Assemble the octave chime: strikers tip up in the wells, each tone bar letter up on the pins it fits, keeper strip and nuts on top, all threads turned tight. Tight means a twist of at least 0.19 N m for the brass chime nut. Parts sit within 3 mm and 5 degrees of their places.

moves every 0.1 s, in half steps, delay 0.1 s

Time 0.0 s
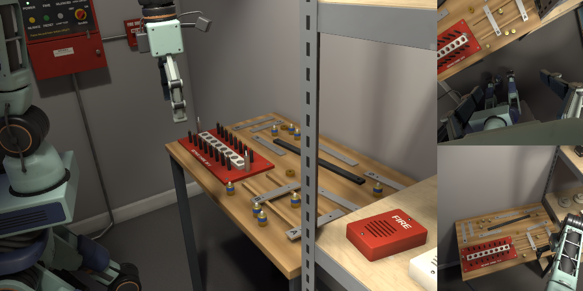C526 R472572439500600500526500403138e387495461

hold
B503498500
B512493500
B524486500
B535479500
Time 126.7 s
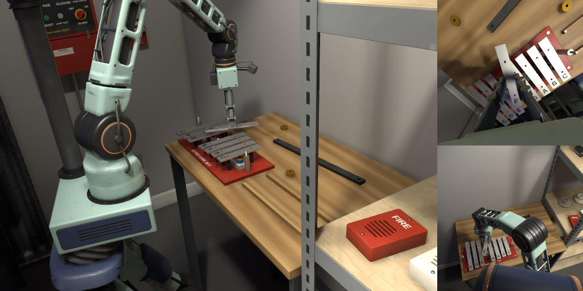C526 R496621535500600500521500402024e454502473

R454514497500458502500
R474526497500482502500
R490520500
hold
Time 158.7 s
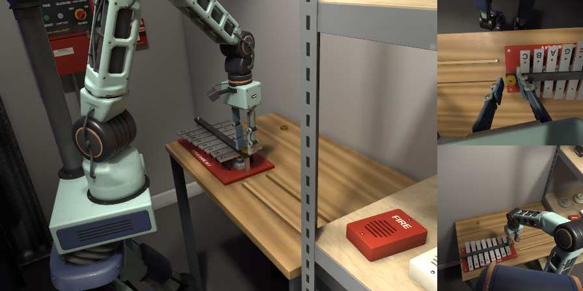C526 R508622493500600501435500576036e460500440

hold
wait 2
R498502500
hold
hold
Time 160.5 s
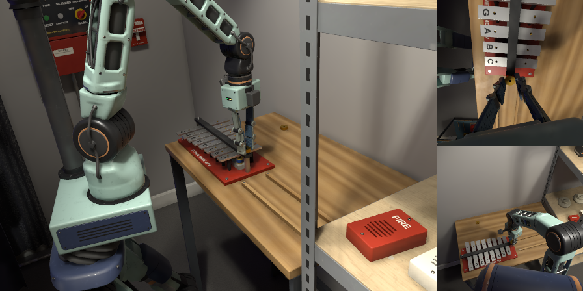C526 R508623493500600500583500556025e455498448

R500498500500608500500
R500498498500610500500
R500498498502610500500
R500498500502610500500
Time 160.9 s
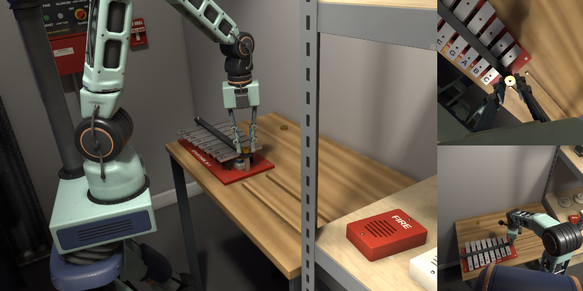C526 R508623493500600500598500478025e453498451

R500498500500610500500
R500498500500610500500
R500498498500608500500
R500498498502608500500
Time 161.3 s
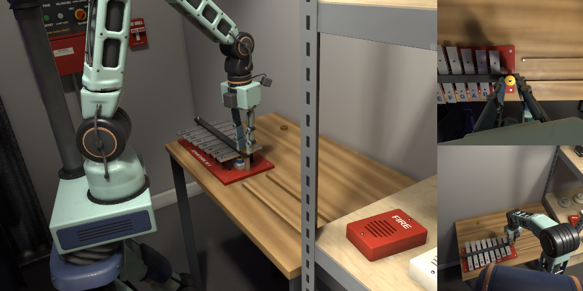C526 R508623493500600500551500414025e452498453

R500498498502610500500
R500498498502610500500
R500498498500608500500
R500498498500610500500
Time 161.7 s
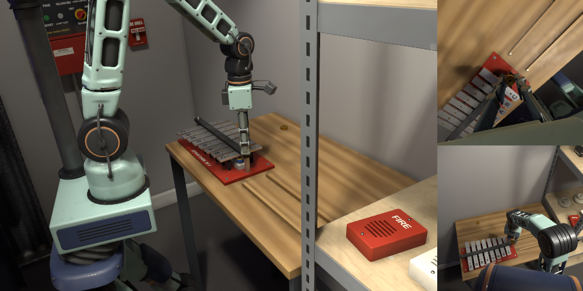C526 R508623493500600500472500404025e452498454

R500498498502610500500
R500498498502608500500
R500498498500608500500
R500498498500608500500
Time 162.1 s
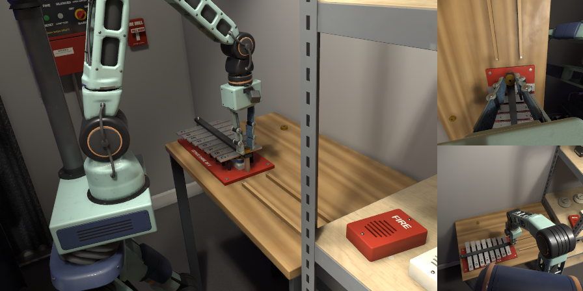C526 R508623493500600500410500456025e451498456

R500498498500610500500
R500498498500610500500
R500498498500610500500
R498498498500612500500
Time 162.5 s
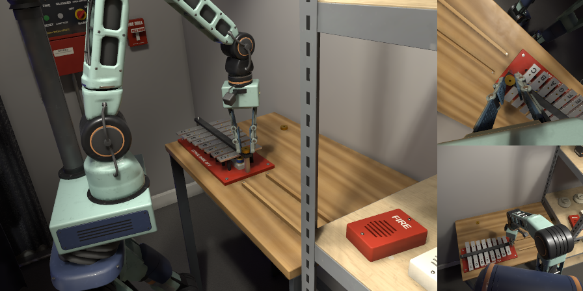C526 R509623493500600500407500536025e450497457

R498498498500602500500
R498498498500564500500
R498498498500524500500
hold
